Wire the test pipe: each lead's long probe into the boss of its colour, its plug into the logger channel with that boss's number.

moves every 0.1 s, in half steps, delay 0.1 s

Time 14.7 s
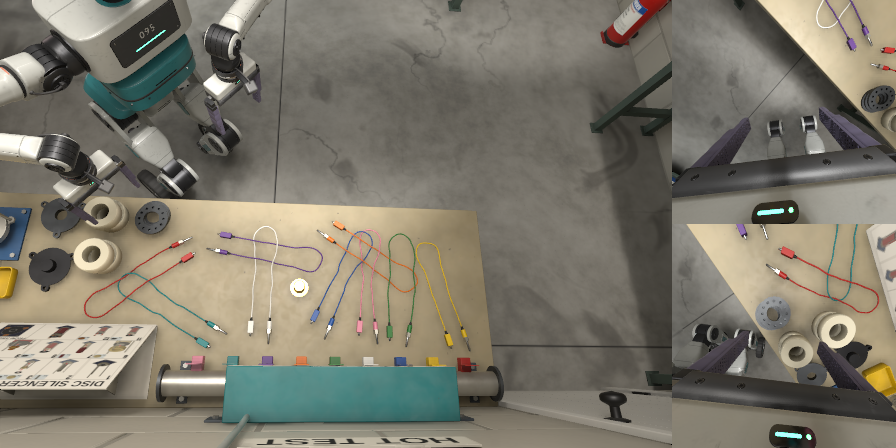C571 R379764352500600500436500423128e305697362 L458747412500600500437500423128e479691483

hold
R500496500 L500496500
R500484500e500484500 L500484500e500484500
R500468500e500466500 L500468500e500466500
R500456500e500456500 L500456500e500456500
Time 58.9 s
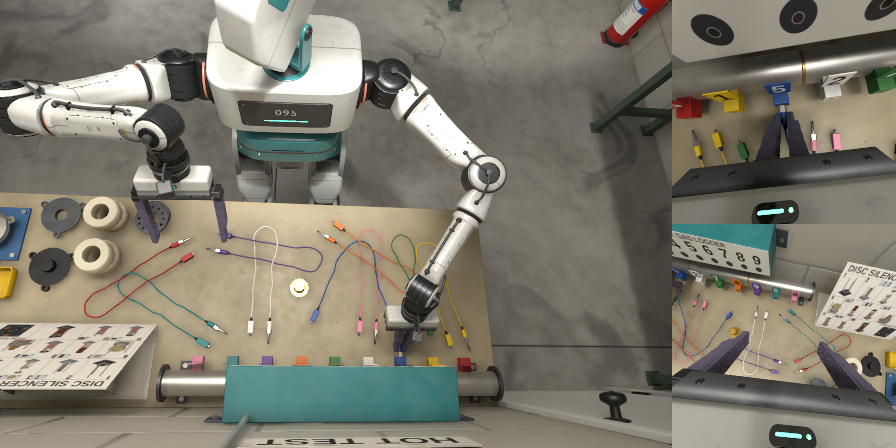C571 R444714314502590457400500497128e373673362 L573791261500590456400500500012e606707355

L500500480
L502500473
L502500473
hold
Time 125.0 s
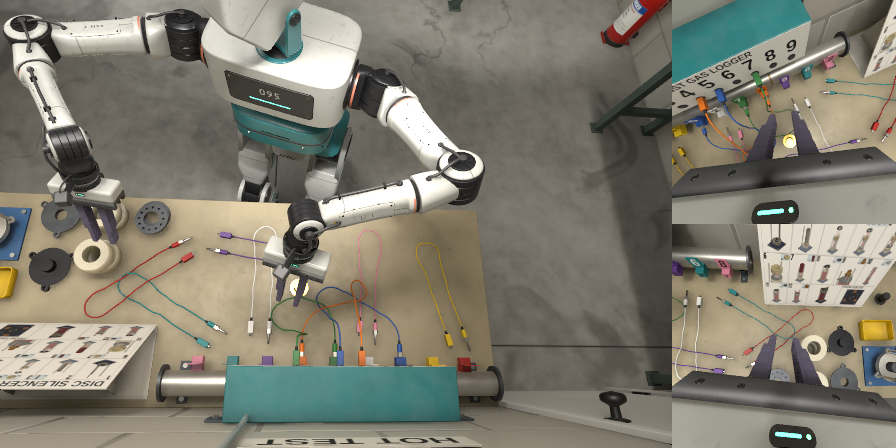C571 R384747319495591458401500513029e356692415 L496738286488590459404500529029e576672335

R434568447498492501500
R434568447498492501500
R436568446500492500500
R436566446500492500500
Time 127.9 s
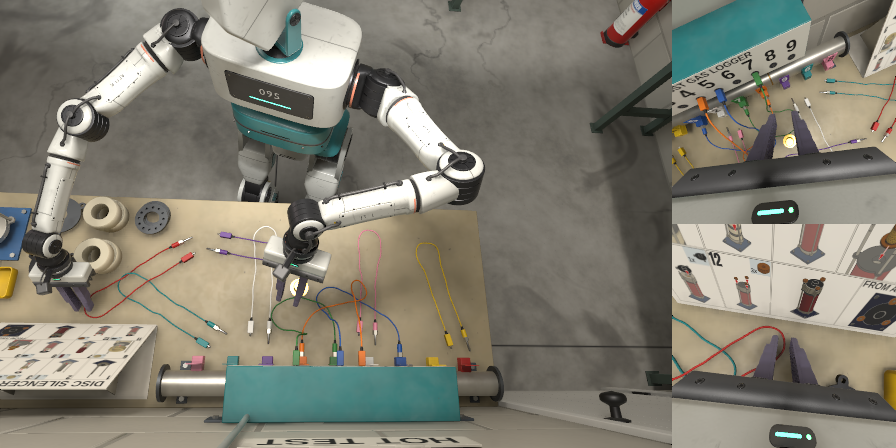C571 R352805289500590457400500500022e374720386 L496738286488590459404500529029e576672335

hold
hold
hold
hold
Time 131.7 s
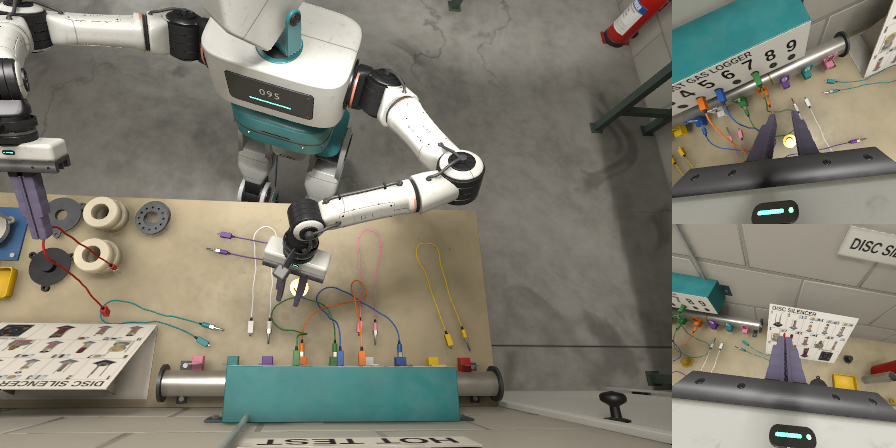C571 R385690306500571430400500500002e359679414 L496738286488590459404500529029e576672335

hold
hold
hold
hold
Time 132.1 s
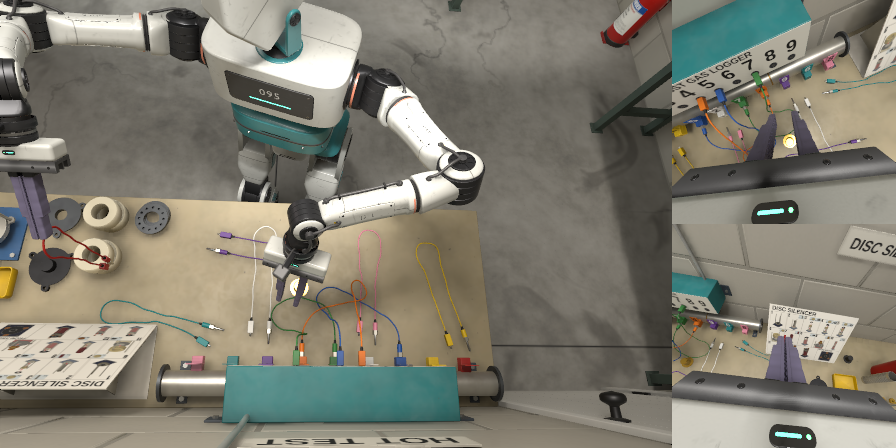C571 R385690306500571430400500500002e359679414 L496738286488590459404500529029e576672335

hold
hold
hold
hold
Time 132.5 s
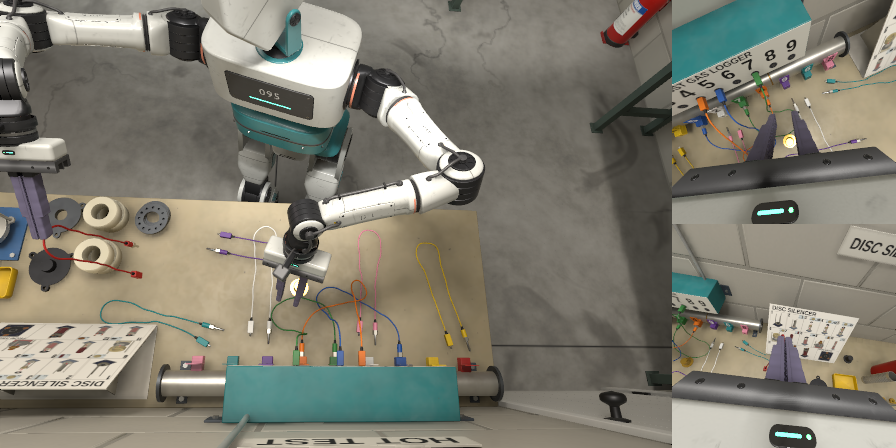C571 R385690306500571430400500500002e359679414 L496738286488590459404500529029e576672335

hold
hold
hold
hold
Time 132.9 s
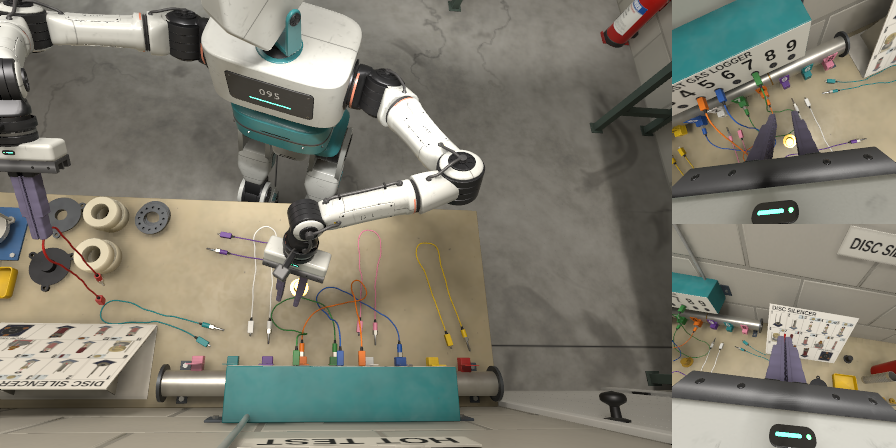C571 R385690306500571430400500500002e359679414 L496738286488590459404500529029e576672335

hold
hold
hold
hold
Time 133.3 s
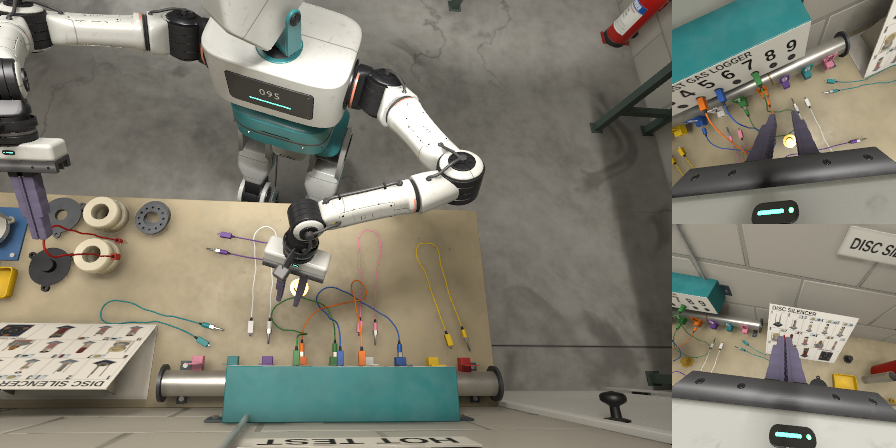C571 R385690306500571430400500500002e359679414 L496738286488590459404500529029e576672335

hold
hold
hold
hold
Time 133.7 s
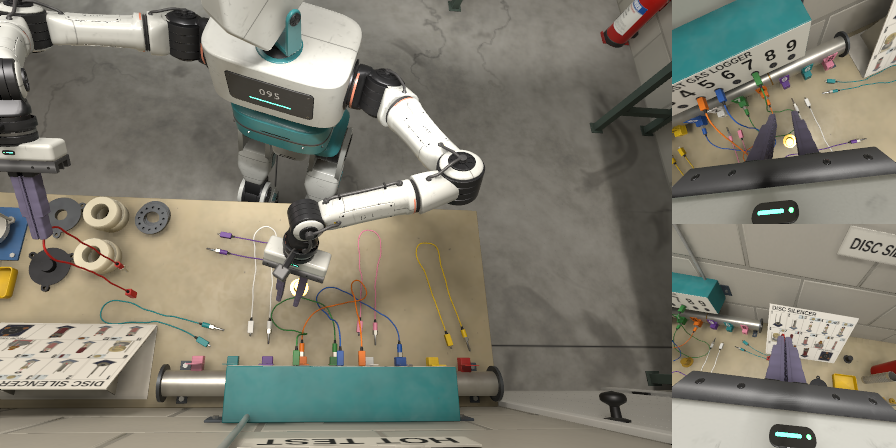C571 R385690306500571430400500500002e359679414 L496738286488590459404500529029e576672335

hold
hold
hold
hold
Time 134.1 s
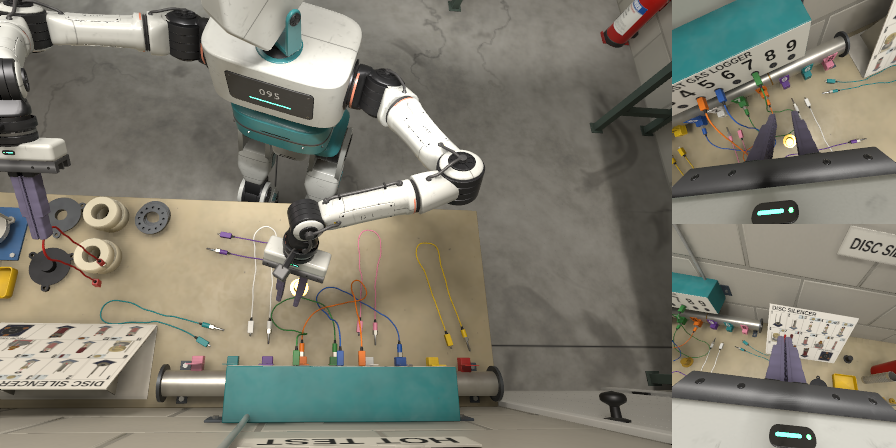C571 R385690306500571430400500500002e359679414 L496738286488590459404500529029e576672335

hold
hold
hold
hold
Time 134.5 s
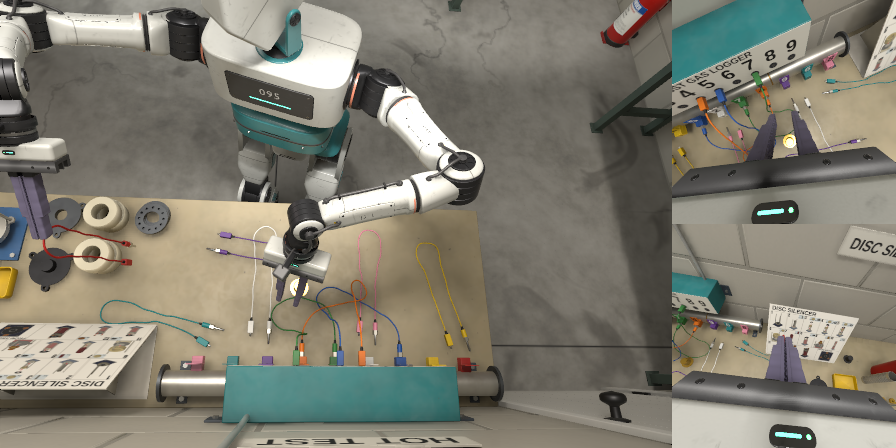C571 R385690306500571430400500500002e359679414 L496738286488590459404500529029e576672335

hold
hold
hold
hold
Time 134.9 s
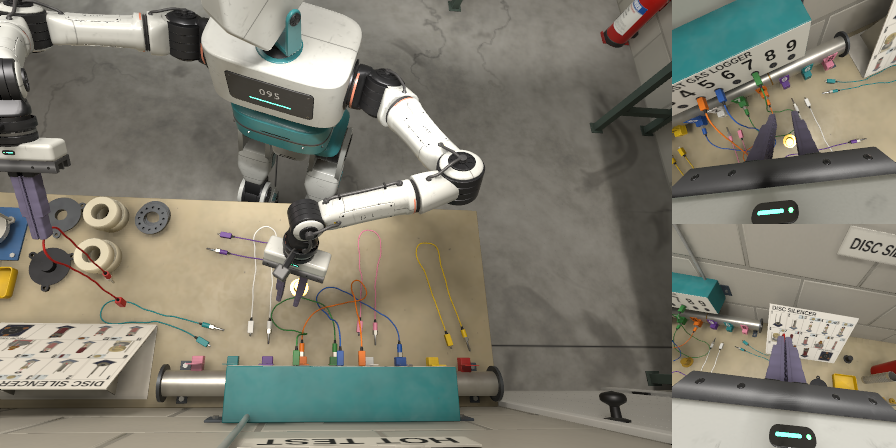C571 R385690306500571430400500500002e359679414 L496738286488590459404500529029e576672335

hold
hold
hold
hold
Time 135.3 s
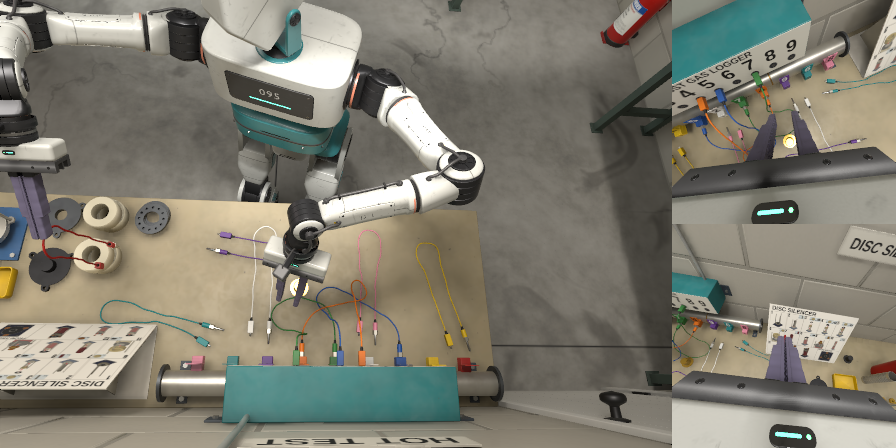C571 R385690306500571430400500500002e359679414 L496738286488590459404500529029e576672335

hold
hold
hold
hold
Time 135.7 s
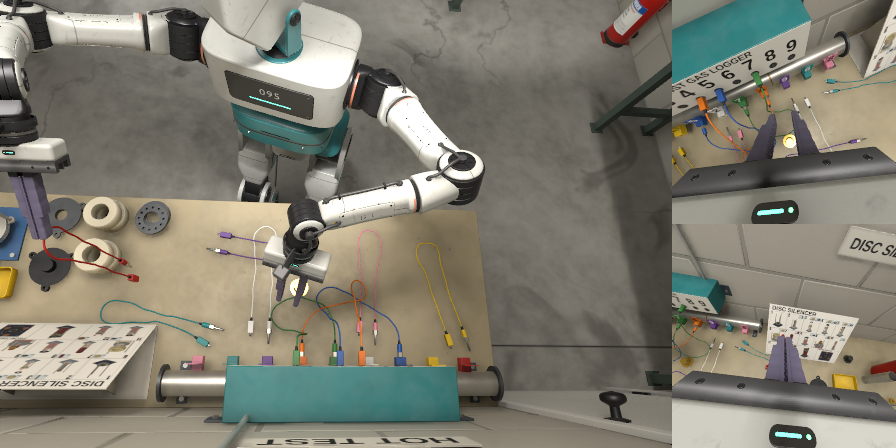C571 R385690306500571430400500500002e359679414 L496738286488590459404500529029e576672335

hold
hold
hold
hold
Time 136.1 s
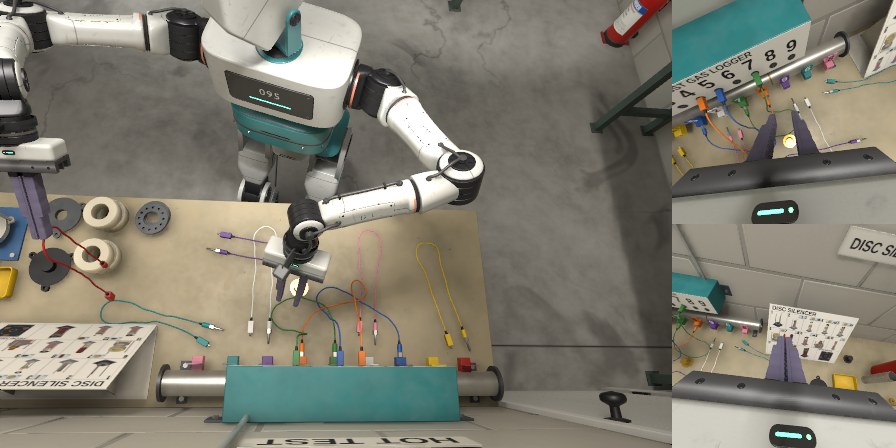C571 R385690306500571430400500500002e359679414 L496738286488590459404500529029e576672335

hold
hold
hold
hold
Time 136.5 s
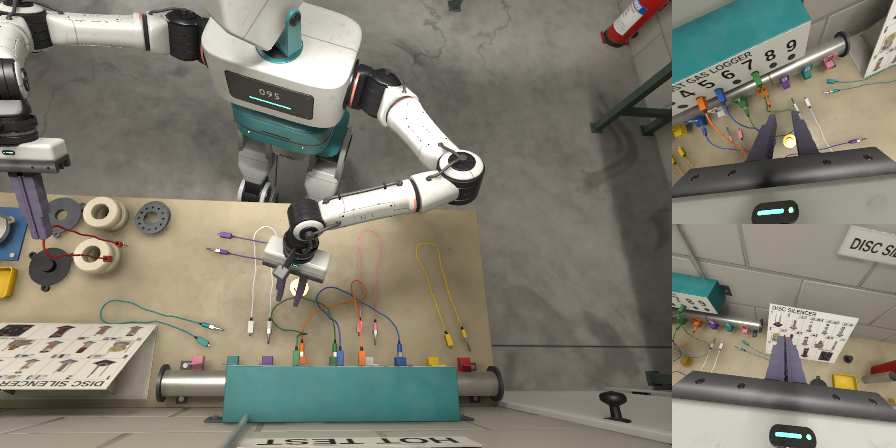C571 R385690306500571430400500500002e359679414 L496738286488590459404500529029e576672335

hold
B500500505
B500500518
B500500532
